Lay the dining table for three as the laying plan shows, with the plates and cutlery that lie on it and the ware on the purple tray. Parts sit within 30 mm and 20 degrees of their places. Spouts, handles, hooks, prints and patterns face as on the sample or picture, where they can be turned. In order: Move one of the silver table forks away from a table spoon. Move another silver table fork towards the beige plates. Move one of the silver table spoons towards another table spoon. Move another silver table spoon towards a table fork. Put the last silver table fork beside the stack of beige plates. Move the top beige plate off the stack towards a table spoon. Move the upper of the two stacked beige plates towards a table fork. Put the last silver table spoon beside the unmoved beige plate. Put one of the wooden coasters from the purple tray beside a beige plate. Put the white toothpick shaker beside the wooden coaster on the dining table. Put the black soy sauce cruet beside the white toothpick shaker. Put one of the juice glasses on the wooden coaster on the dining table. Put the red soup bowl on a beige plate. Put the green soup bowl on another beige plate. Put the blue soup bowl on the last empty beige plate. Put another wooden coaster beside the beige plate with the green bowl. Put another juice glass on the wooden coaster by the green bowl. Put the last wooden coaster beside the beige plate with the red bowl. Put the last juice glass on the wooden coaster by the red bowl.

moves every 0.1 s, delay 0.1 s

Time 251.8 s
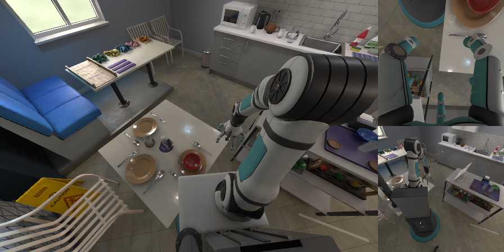C554 R561674356500600500494500600142t500421647i575476647m547564647r453564647l425475647e548533293 E495554

B510452423
B510454426
B510457430
B510461435
B509465442
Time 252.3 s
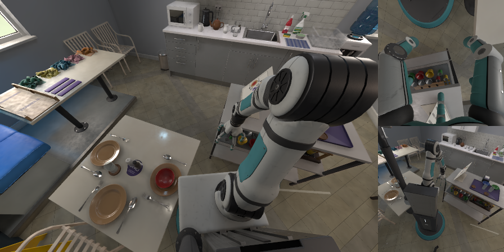C554 R561674356500600500494500600142t500421647i575476647m547564647r453564647l425475647e551533293 E495554

B507470451
B506475460
B505481469
B504488479
B502494490
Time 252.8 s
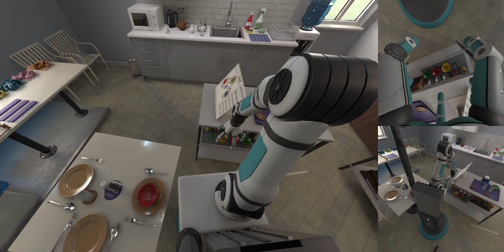C554 R561674356500600500494500600142t500421647i575476647m547564647r453564647l425475647e547533293 E495554

B503496495
B507492492
B514485484
B521476476
B527469469
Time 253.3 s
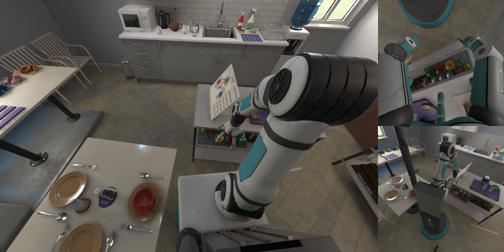C554 R561674357501600500494500600142t500421647i575476647m547564647r453564647l425475647e550533295 E495554

B531463463
B535458458
B538454454
B541451450
B542449448
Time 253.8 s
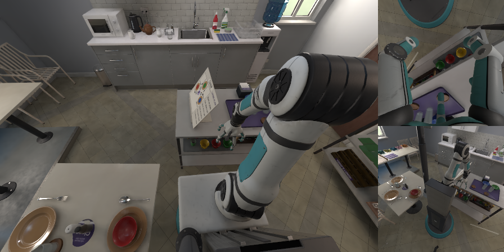C554 R561674357500600500494500600142t500421647i575476647m547564647r453564647l425475647e551533296 E495554

B543448447
B543448448
B542450449
B539453452
B536457456
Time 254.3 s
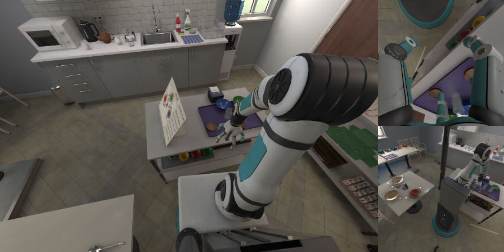C554 R561674356500600500494500600142t500421647i575476647m547564647r453564647l425475647e548533292 E495554

B532461461
B528467466
B522474473
B516482480
B510489488
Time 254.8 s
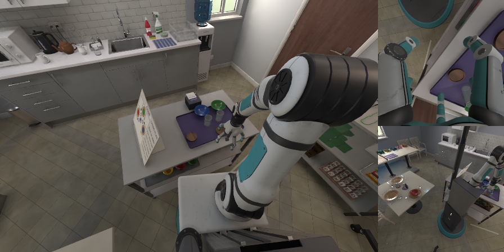C554 R561674356500600500494500600142t500421647i575476647m547564647r453564647l425475647e547533292 E495554

hold
hold
hold
hold
hold
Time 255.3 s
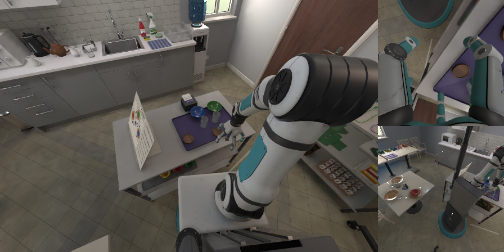C554 R561674356500600500494500600142t500421647i575476647m547564647r453564647l425475647e548533293 E495554

hold
hold
hold
R499499512500501500500t500498500i501499500m500501500r499502500l499500500
R498499526500502500500
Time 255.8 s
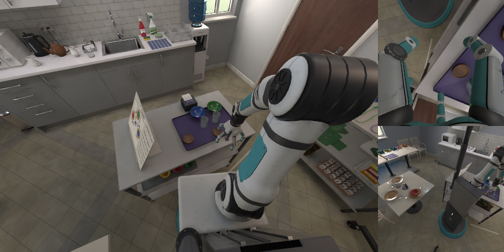C554 R561674357500600500494500600142t500421647i575476647m547564647r453564647l425475647e548533293 E495554

R498500540500503500500l499500500
R497500548500504501500
R497500552500505501500
R497500552501505500500
R496499552501505500500
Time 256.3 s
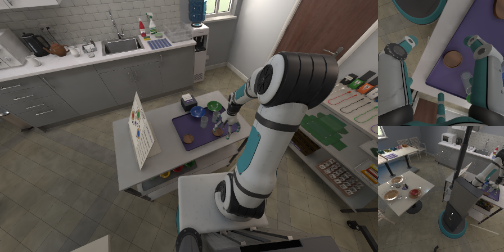C554 R559674379500600499500501600146t500419647i576475647m547565647r452565647l424475647e549539308 E495554

R496499552501504500500
R496499552501504500500
R497499551501505500500
R497499551501505500500
R496499552501504500500
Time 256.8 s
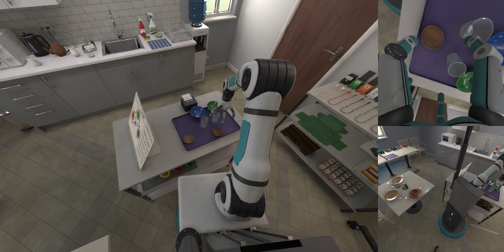C554 R557674408500600500509500600146t500419647i576475647m547565647r452565647l424475647e548551326 E495554

R496499552501504500500
R497499551501505500500
R497499548501505500500
R497499545501504500500
R498499538501503500500
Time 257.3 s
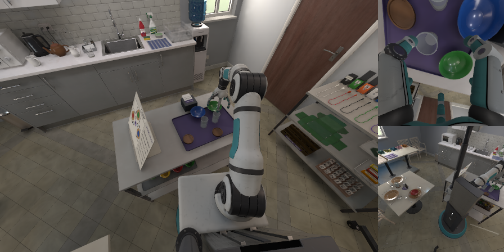C554 R554674436500600499518501598146t500419647i576475647m547565647r452565647l424475647e548571342 E495554

R498499530501502500500
R499498518
hold
hold
hold
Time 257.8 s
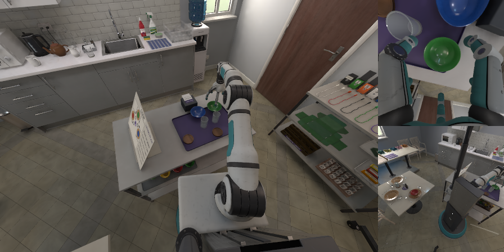C554 R553674449500600499521500598146t500419647i576475647m547565647r452565647l424475647e547587350 E495554

R500509500
R500520500
R501530500
R501535500501501501500
R501537499
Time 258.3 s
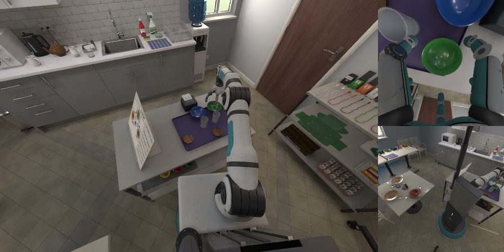C554 R553682450500600500521500598146t500419647i576475647m547565647r452565647l424475647e547591351 E495554

R501534499
R500526499
R500518499
R500509499
hold
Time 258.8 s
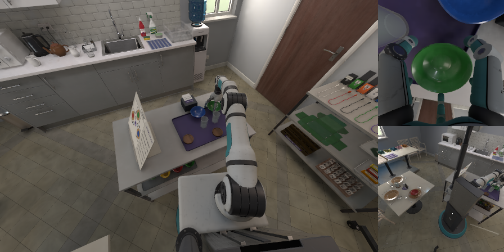C554 R553698450499600500522500598146t500419647i576475647m547565647r452565647l424475647e548600354 E495554

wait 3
Rt500503500i499501500m499499500r501499500l501500500
Rt500506500i496502500m497496500r503496500l504501500
Rt500509500i493503500m495493500r505493500l508502500
Rt500510500i491503500m494492500r506491500l510503500
Rt500508500i490503500m494491500r507491500l510504500
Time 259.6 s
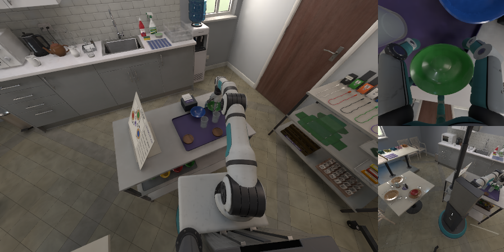C554 R553700450499600501522500598135t500425647i573476647m544561647r455562647l427476647e548601354 E495554

Rt500506500i489503500m494491500r507491500l510504500
Rt500505500i489503500m493491500r507491500l511504500
Rt500498500i503499500m501502500r500499500l511503500
Ri496502500m497496500r503496500l504501500
Rt500503501i489504500m493490500r507491500l509503500
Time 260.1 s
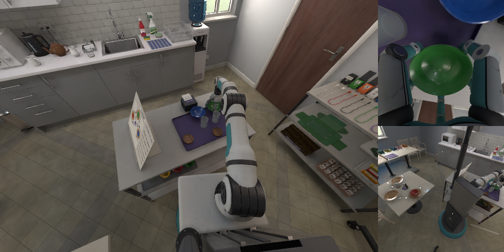C554 R553700450499600501522500598118t500431647i565479647m539554647r462553646l440480647e548601354 E495554

R501496499t500509500i482506499m489484499r510486499l512505499
R501485499m490486499l515506499
R500471499t500508500
R500457498t500507501i485506500
R500449496r510487499
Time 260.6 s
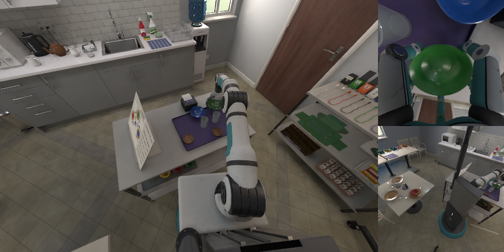C554 R553692450499600501522500598115t500432647i562479646m538552646r462551646l440480647e548597353 E495554

R501449487500499500500m491488500
R502455476500497500500
R504470465500496500500
R504485457499495500500
R504494451499495500500
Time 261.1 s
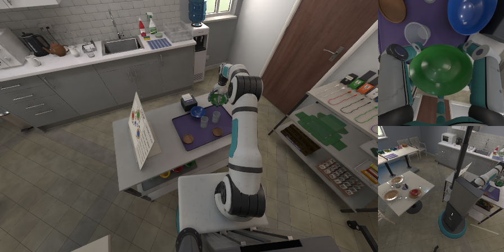C554 R554671441499600501518499598115t500432647i562479647m538552647r462551646l440480647e548574344 E495554

R504497448500494500500
R504498445500494500500
R504498445499494500500
R505499445499494500500
R505499445499494500500
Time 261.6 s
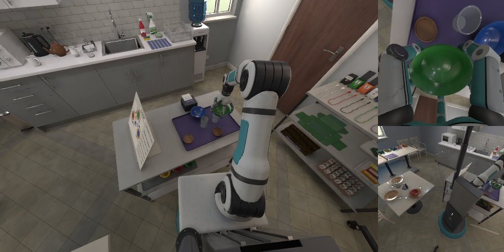C554 R556670413500600501507499600115t500432647i562479647m538552647r462551646l440480647e548552326 E495554

R504498446499494500500
R504498446499494500500
R504499446499494500500
R504499446499494500500
R505498446499494500500
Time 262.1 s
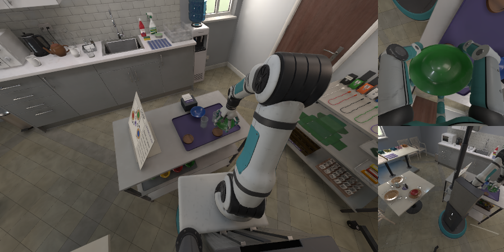C554 R559670381499600501495499600115t500432647i562479647m538552647r462551646l440480647e548539308 E495554

R505498448500494500500
R503499456500495500500
R502499467499496500500m490488499r509487499l515505499
R502499481
R502499492
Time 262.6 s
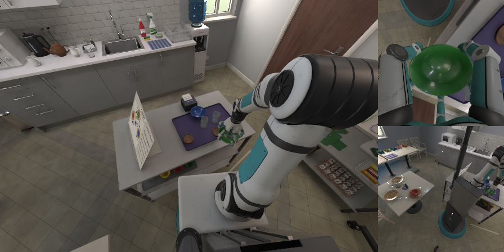C554 R560670358499600501485499599115t500432647i562479647m537552646r462551646l440480647e547532291 E495554

hold
R500499500
hold
B498502503
B492508511
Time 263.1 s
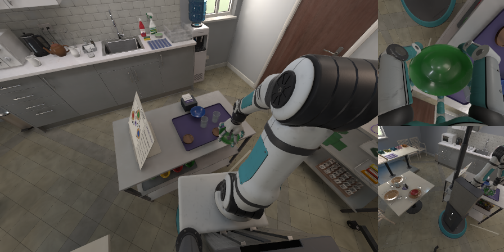C554 R561670357499600500485500599115t500432647i562479647m537552646r462551646l440480647e547532290 E495554

B485515521
B477522531
Rt499507500i485504499m492487499l515506499 B471527539
B466531545
B463534550
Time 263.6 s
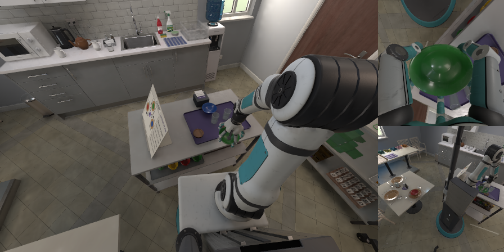C554 R561670356499600500485500599115t500431647i562479647m537552646r462551646l440480647e549532291 E495554

B461536554
B460537556
B460536555
B461535552
B464532548
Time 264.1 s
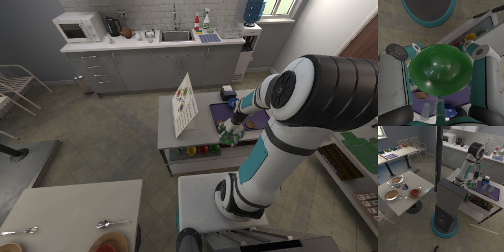C554 R561670357500600500485500599115t500431647i562479646m538551646r462551646l440480647e550532292 E495554

B469528542
Rt499508501i486505500m491489500l516506499 B475523535
B482518526
B489512517
hold
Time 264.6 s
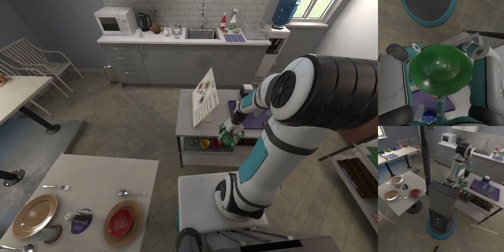C554 R561670357500600500485500599115t500431647i562479647m538552646r462551646l440480647e548532291 E495554

B499503503
B499506506
B497512512
B495518518
B493523523
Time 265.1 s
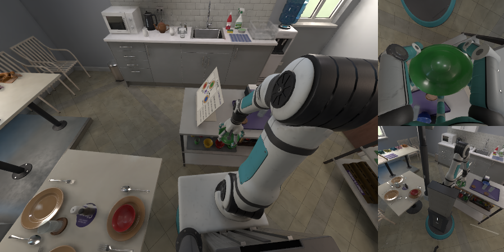C554 R560670357499600500485500599115t500431647i562479647m538552647r462551646l440480647e547532290 E495554

B492528527
B491532531
B490536536
B489539540
B488543544
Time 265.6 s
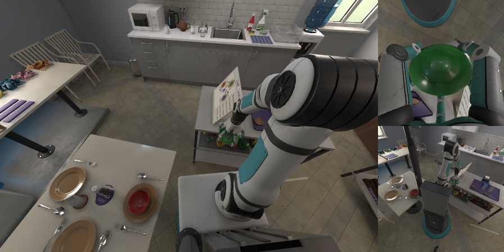C554 R560670357499600500485500599115t500431647i562479647m538552647r462551646l440480647e549532290 E495554

B487546547
B485550550
B484552553
B484554556
B483556557
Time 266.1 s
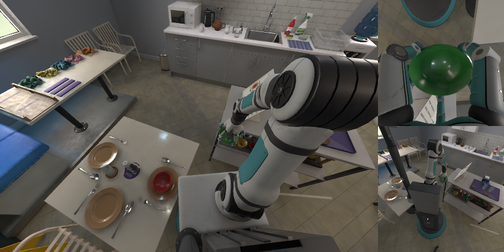C554 R561670357500600500485500599115t500431647i562479647m538552647r462551646l440480647e551532290 E495554

B482558558
B482559560
B482559561
B482559560
B482558559
